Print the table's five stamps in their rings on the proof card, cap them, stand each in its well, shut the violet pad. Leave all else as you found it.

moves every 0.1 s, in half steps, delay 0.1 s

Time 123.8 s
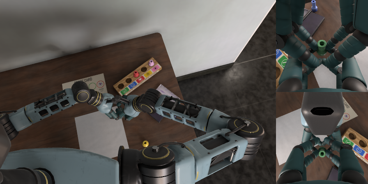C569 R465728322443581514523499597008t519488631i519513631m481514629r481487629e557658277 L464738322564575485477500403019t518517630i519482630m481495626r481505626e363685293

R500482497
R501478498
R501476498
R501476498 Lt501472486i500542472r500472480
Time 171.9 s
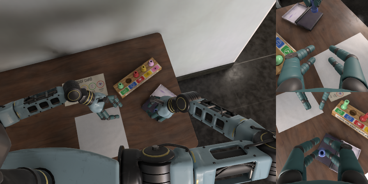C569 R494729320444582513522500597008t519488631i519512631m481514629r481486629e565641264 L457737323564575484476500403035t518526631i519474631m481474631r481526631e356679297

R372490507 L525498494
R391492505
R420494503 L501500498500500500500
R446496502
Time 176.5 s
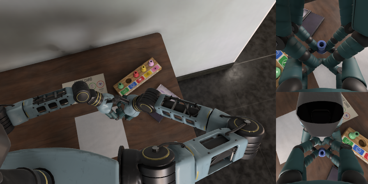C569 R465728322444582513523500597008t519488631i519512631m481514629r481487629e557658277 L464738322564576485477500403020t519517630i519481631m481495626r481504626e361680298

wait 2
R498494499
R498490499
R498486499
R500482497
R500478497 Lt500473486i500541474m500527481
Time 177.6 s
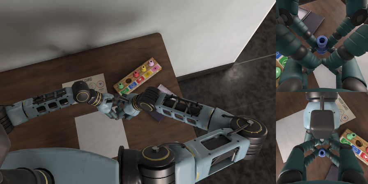C569 R465723322444582513523500597008t519488631i519512631m481514629r481487629e558656277 L464738322564576485477500403020t519517630i519481631m481495627r481504626e361680298

R559492494 L502500497507500528500
R596510502501500498500 L504498498512500544500
R618526513501500496500 L504498498514500558500
R623540523 L503500500516500565500
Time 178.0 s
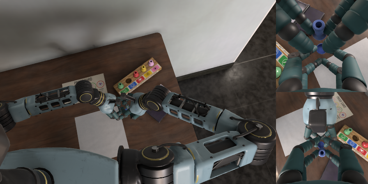C569 R474722322445582513523500597008t519488631i519512631m481514629r481487629e562649272 L464738322553584487477500403020t519517630i519481631m481495627r481504626e365677302

R612546524501500496500 L503500500517500568500
R581548519 L501502498516500562500
R549548512 L501502498515500554500
R522540504500500497500 L500512497510500537500
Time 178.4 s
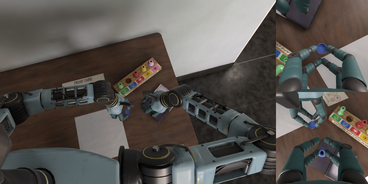C569 R493729326446583513523499597008t519488631i519512631m481514629r481487629e564644267 L464739322518598495477499403020t519517630i519481631m481495627r481504626e380672308

R507530500 L498518499506500522500
R501522498 L497520498503500510500
R498518499 L497514498
R498514499 L500506497
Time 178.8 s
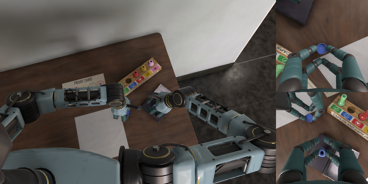C569 R496736326447584513522499597008t519488631i519512631m481514629r481487629e563647268 L463742322500600500477500403020t519517630i519481631m481495627r481504626e390671308

R498510499
R498510499
hold
hold
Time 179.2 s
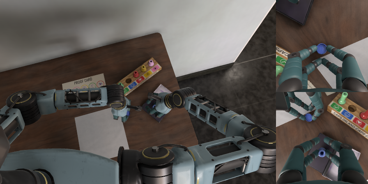C569 R496737327447584513523499597008t519488631i519512631m481513629r481487629e563648269 L464743322500600500477500403020t519517630i519481631m481495627r481504626e390671308

hold
R497500498 L498498499t499479491i500533482m500521486r500479486
R497494498 L498496499t500493498i500512496m500508496r500493496
R497484498 L498494499t500501500i500499500m500499500r500501500
R494474498 L497490498t501503500i500497500m500497500r500503500
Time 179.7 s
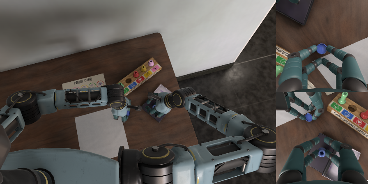C569 R496737326447584513523499597008t519488631i519512631m481513629r481486629e563648268 L464742322500600500477500403022t519518630i519480631m481494627r481505627e390671308

R482454501 L490470493499500494500t500505500i500496500m500495500r500504500
R461442506 L478452486496500485500t500508500i500493499m500487502r500514502e445488514
R421446515 L454446471491500466500i500495500m500485503r500515503
R385460526 L432454457487500448500t500503500i500498500m500487503r500514503
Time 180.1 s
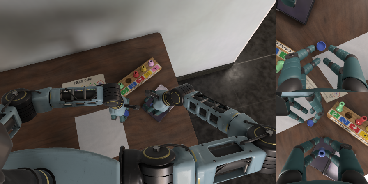C569 R493729327447584513523499597008t519488631i519512631m481513629r481486629e564645268 L462737321505600499477500403034t519525630i519474631m481486628r481514628e386670309

R360478533e459568574 L415466446482500437500m500492502r500509502
R350488533 L409474441483500432500t499499501r500505502
R350494533 L410478440482500431500i500501500m500497501r500503501
R352496531 L416482439483500432500
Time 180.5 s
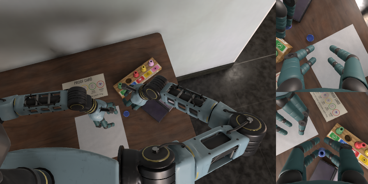C569 R469726333447584513522499597008t519488631i519512631m481513629r481486629e558655279 L449731312541591490477500403037t519526631i519473631m481476631r481525631e357672303

R352498534 L425484446484500441500
R350498533 L437488458487500450500
R350500533 L453492470490500463500
R350500533e376538572 L469496482495500474500
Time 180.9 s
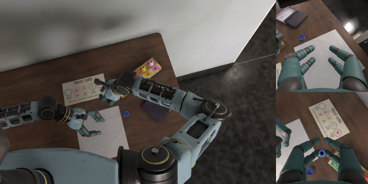C569 R443725339447584513522499597008t519488631i519512631m481513629r481486629e542668294 L437728303568571483476500403036t518526631i519474631m481474631r481526631e333669286

R352500534e371526565 L483498490496500485500
R353500532e365516556
R353502532e359510544
R357506530e356502532
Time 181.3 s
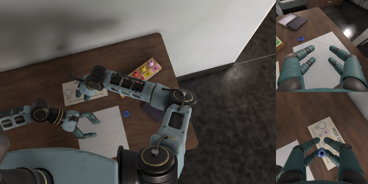C569 R414726346447584512522500597008t519488631i519512631m481513629r481486629e513674307 L434727302574564482477500403036t518526631i519474631m481474631r481526631e328668280

R375522526
R400536520
R438544513
R471542506
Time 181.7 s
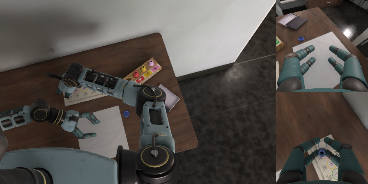C569 R396730350447584512522499597008t519488631i519512631m481513629r481486629e496674309 L434727301574564482476500403036t518526631i519474631m481474631r481526631e328667280

R493530502
hold
hold
hold
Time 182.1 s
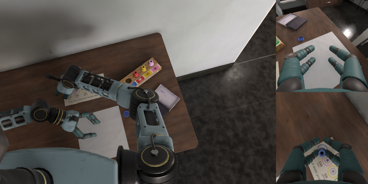C569 R394734350447584513522499597008t519488631i519512631m481513629r481486629e490675308 L434727301574564482476500403036t518526631i519474631m481474631r481526631e328668280

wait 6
R502498497
R504498498 L504498498
R504498498
hold
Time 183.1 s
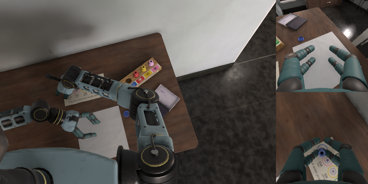C569 R394734350447584513523499597008t519488631i519512631m481513629r481486629e490675308 L434727301574564482477500403036t518526631i519474631m481474631r481526631e328668280

L502500497
hold
hold
R496504499502500501500
R490510503
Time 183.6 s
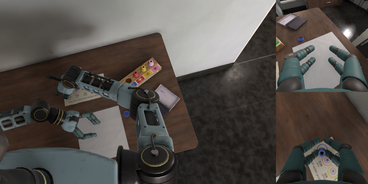C569 R394734350447584513523499597008t519488631i519512631m481513629r481486629e490675308 L434727301574564482476500403036t518526631i519474631m481474631r481526631e328668280

R489514502
R493514500
R500514497
R502514497
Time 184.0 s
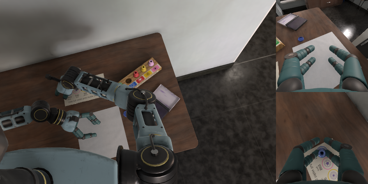C569 R392737351447584514523499597008t519488631i519512631m481513629r481486629e488675307 L434727301574564482476500403036t518526631i519474631m481474631r481526631e328668280

R502514497
R501514498
R501512498
R503512500
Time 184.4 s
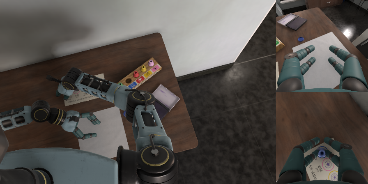C569 R392739351446583514523498597008t519488631i519512631m481513629r481486629e487676306 L435727301574564482476500403036t518526631i519474631m481474631r481526631e328668280

hold
L502500501
hold
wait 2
R503502500
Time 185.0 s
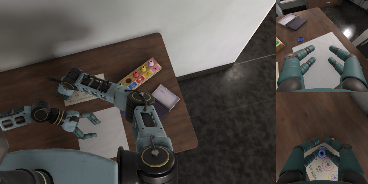C569 R392739351447583514522498597008t519488631i519512631m481513628r481486629e486676306 L435727301574564482476500403036t518526631i519474631m481474631r481526631e328668281

R503494500
R503486500
R507476498
R523466492
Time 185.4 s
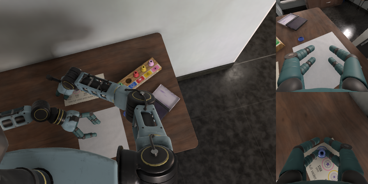C569 R392738351447584513523499597008t519488631i519512631m481513629r481486629e487676307 L434727302574564482476500403036t518526631i519474631m481474631r481526631e328668280

R548462486e564496511
R585474477e600502503
R615488467e626506489
R635500454e639506472
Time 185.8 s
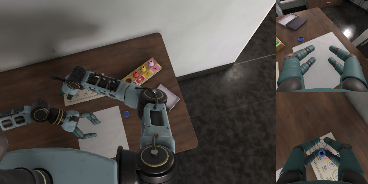C569 R402733349447583514523498597008t519488631i519512631m481513629r481486629e497676308 L435727301574564482477500403036t518526631i519474631m481474631r481526631e328668280

R641504446e640500460
R638504439e637492451
R635504437e630484443
R633504433e624474435
